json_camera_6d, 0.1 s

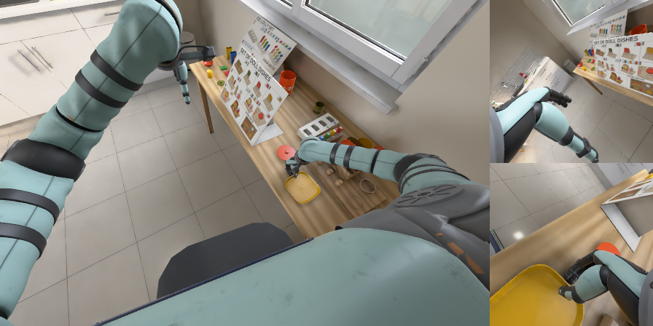R 218 54 799, 23 79 57, -49 -42 77, 13, tips 13 27 104, 18 52 105, 4 52 106. L -160 -198 465, -2 51 86, 33 81 -48, 81, tips 13 10 103, 18 -89 104, 3 -89 105. Base. Camera 727, 2 -51 -86
{"right": {"position": [0.218, 0.054, 0.799], "rotation": [-0.842, 0.457, -0.287, -0.488, -0.415, 0.768], "gripper": 0.013, "thumb": [0.013, 0.027, 0.104], "index": [0.018, 0.052, 0.105], "middle": [0.004, 0.052, 0.106]}, "left": {"position": [-0.160, -0.198, 0.465], "rotation": [0.945, -0.273, 0.182, 0.328, 0.814, -0.480], "gripper": 0.081, "thumb": [0.013, 0.010, 0.103], "index": [0.018, -0.089, 0.104], "middle": [0.003, -0.089, 0.105]}, "base": [0.000, 0.000, 0.000]}

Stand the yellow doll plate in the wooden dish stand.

{"right": {"position": [0.220, 0.059, 0.800], "rotation": [-0.841, 0.459, -0.286, -0.487, -0.416, 0.767], "gripper": 0.010, "thumb": [0.013, 0.029, 0.104], "index": [0.018, 0.049, 0.105], "middle": [0.003, 0.049, 0.105]}, "left": {"position": [-0.160, -0.198, 0.465], "rotation": [0.945, -0.273, 0.182, 0.327, 0.814, -0.479], "gripper": 0.081, "thumb": [0.013, 0.010, 0.103], "index": [0.018, -0.089, 0.104], "middle": [0.003, -0.089, 0.105]}, "base": [0.000, 0.000, 0.000]}
